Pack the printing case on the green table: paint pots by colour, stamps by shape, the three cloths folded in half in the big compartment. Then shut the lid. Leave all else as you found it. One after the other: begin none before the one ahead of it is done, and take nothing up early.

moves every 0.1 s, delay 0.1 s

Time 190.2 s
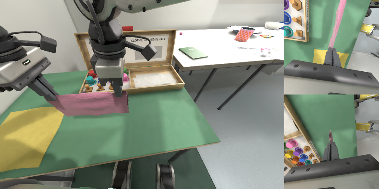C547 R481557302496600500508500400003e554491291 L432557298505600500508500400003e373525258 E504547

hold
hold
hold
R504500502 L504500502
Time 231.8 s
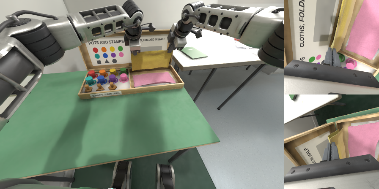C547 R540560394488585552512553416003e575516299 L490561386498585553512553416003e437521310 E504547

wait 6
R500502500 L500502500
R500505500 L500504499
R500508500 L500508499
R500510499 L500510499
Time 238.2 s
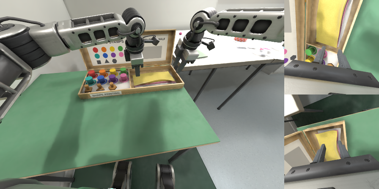C547 R545570361491596525514526404040e593512290 L494570354501596527515526405040e428523309 E504547

R507496495499500499500 L497490503503494496500
R509496493498500500500 L496487504504492495505
R512494490498500500500e509494492 L496483505505489493500
R514493489498500500503 L495480506506487492504
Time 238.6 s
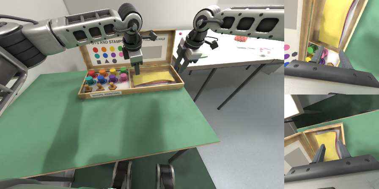C547 R548569359491597524514525404043e595512288 L492566355504595531524529407050e425522308 E504547

R514493489498500500500 L494479507506486492500
R514494488497500499500 L494479507507486492505
R514493488 L494479507507486492500
R514493488498500500504 L494478507507486492505
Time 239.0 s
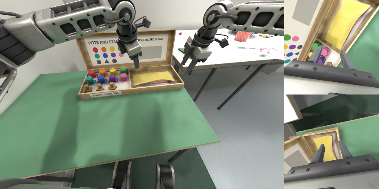C547 R554565354492598520514521403046e601509283 L490556358508590542548533419059e420519306 E504547

R514494487498500500500 L494479507506486492500
R512494487498500500500 L494480507506486492505
R510494486498500499500 L493479507507486491500
R509495485498500499504 L493479508507487491503
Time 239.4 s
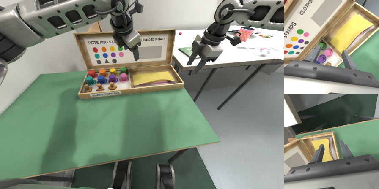C547 R559563349492598518514519403050e605509280 L487548361509586551565533432069e418518305 E504547

R509496484498500500500 L494482510506487492500
R508496483498500500500 L496484514506486492503
R507496482498500500500 L497486517507486492500
R505496482498500500505 L497488520507486492504
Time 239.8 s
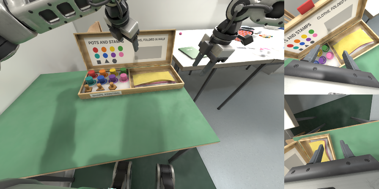C547 R563561342493599516515516402054e609508275 L485540365508579561581530450075e417516304 E504547

R505496482 L498489521507486492500
R506496482499500499500 L499490521507486492503
R506496482498500499500e508498488 L498490520507486492500
R505496482498500500504e507497488 L497490521507486492503
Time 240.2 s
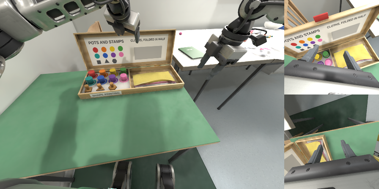C547 R566559333493599513515514402059e614508268 L484535375503571571594522474082e421515306 E504547

R505496481498500500500 L497489521507487492500
R506496481498500500503 L498489521507487492503
R505496482 L498489520507486491500
R506496482499500500500 L497490521506486492500
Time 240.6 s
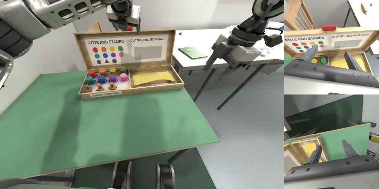C547 R568557325493599511515512402066e617508263 L483530384496563577599512495088e426515307 E504547

R506496482498500500500 L496493523505488493500
R505496482498500500503 L497496525505491494500
R504497484 L497500525504494496500
R504497487499500499500 L496502523502496498503
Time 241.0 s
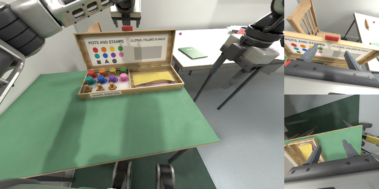C547 R570555318493599509515510402069e620510257 L482528394490558580599501512088e432516308 E504547

R503498490 L497503519
R502499493499500500500 L498503514
L499502507
L500501502
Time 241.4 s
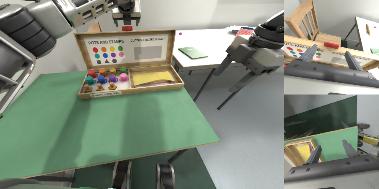C547 R571555314494599508515509401069e621510255 L480529401488558581599500514091e436516309 E504547

R500500500
hold
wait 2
L499501502
L499502504500500500496
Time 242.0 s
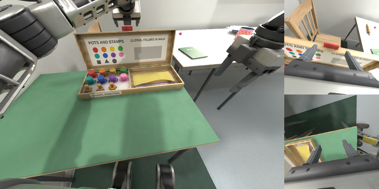C547 R572555314494599508515509401069e622510255 L480529402488558581599500514091e436516309 E504547

L500504505
L500504506
L499506508
L498507510501500500494
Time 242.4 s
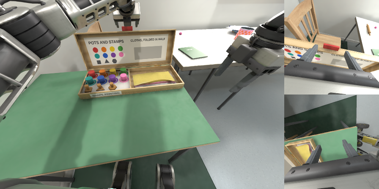C547 R572555314494599508515509401069e621510255 L480530404488558581599500514087e438517309 E504547

L499507511
L498507510
L498506509
L499505508
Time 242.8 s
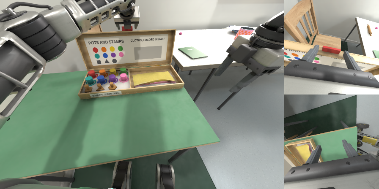C547 R572555314494599508515509401069e622510255 L479534409488557581599500514081e441519310 E504547

L500504506
L499503504500500500497
hold
hold
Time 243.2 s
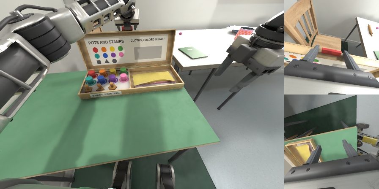C547 R572555314494599508515509401069e622510255 L479535411488557581599500514078e442519310 E504547

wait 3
L500500500500500500492
hold
L500500500500500500492
L500500500500500500492
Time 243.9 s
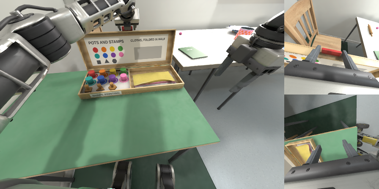C547 R572555314494599508515509401069e621510255 L479535411488557581599500514070e442519310 E504547

L500500500500500500492
L500500500500500500492
hold
hold
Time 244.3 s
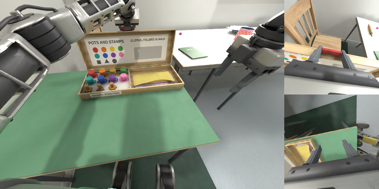C547 R572555314494599508515509401069e622510255 L479535411488557581599500514060e442519310 E504547

L500500500500500500492
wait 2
L501499498
L501498495
L502497491
L503497488499500500500
L503496485498500500500
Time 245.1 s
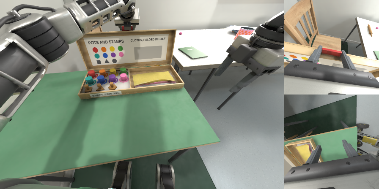C547 R572555314494600508515509401069e622510255 L479535408488557581599500515060e440519310 E504547

L504496482
L504496481
L504497481498500500500
L504498481
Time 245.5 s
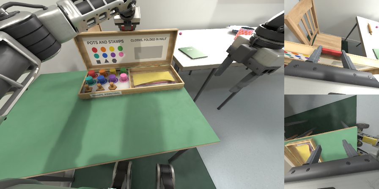C547 R572555314494600508515509401069e622510255 L480533401488558581599500515060e435518309 E504547

L504498481
L504499481498501500500
L504500481e490495497
L504500481
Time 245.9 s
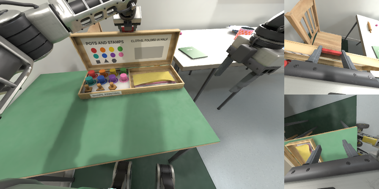C547 R572555314494600508515509401069e622510255 L482533394488559579599500515060e431517309 E504547

L504501481498500500500
L504501482
L504502481
L504502481499501500500
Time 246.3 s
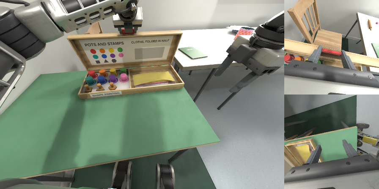C547 R572555314494600508515509401069e622510255 L483534387488560579599500515060e429517308 E504547

L503503482
L503503485498500500500
L503503487
L502502490
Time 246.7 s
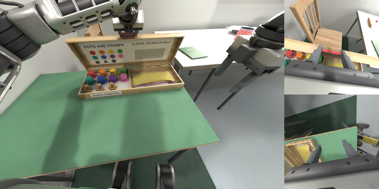C547 R572555314494600508515509401069e622510255 L484535380488561578599500515060e426517307 E504547

L502501492
hold
hold
L501499499
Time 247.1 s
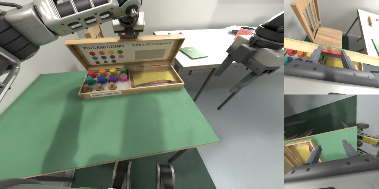C547 R572555314494600508515509401069e622510255 L484536377488562578599500515060e425517307 E504547

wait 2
L501500497499501500500
L502500494
L502501490498501499500
L502502488
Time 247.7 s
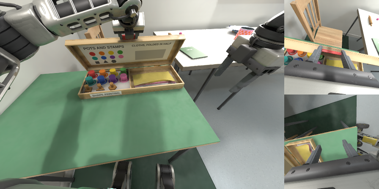C547 R572555314494600508515509401069e622510255 L484536375488562577599500515060e425517307 E504547

L503503485
L503505483499501499500
L503506482
L503506483498500499500
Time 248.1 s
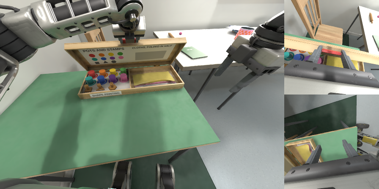C547 R572555314494600508515509401069e621510255 L485539368489564576599501514060e423519307 E504547

L503507483
L503508483
L503508483499501499500
L503509483
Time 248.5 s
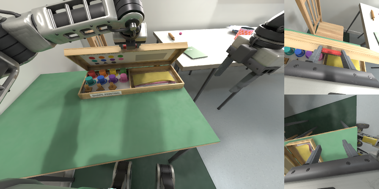C547 R572555314494600508515509401069e622510255 L486543362489565575599500515060e423520307 E504547

L503509484499501499500
L502510484499500499500
L502511484498500499500
L502511485
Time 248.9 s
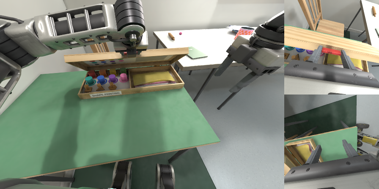C547 R572555314494600508515509401069e621510255 L487548357489566575599500515060e422522307 E504547

L502512485
L502512486499501499500
L502511488
L501509490
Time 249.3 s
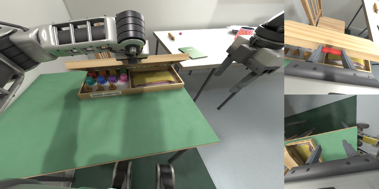C547 R572555314494600508515509401069e621510255 L488554351489567574599500515060e422525307 E504547

L501507491499501500500
L501505494
L501502496
hold
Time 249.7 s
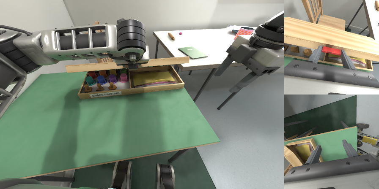C547 R572555314494600508515509401069e622510255 L488556349489567573599500514060e422526307 E504547

hold
L500501497499500499500
L500503496
L501506495
L501508494
